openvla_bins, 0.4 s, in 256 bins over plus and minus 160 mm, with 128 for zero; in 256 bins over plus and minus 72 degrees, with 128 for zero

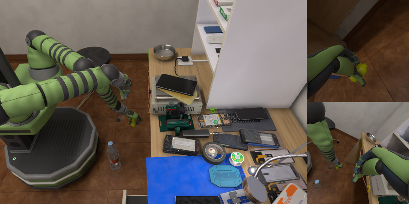R -145 -30 1040, 2 68 73, 28 -70 65, 13, tips 14 26 147, 23 53 144, 5 56 144. L -154 156 1591, -4 54 84, -100 -2 -4, 41, tips 15 -11 147, 23 -67 145, 6 -67 144. Camera 1560, 1 -70 -72

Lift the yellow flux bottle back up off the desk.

129 107 107 128 128 128 0 128 128 128 128 128 128 128 128 128 128 107 107 128 128 128 56 128 128 128 128 128 128 128 128 128
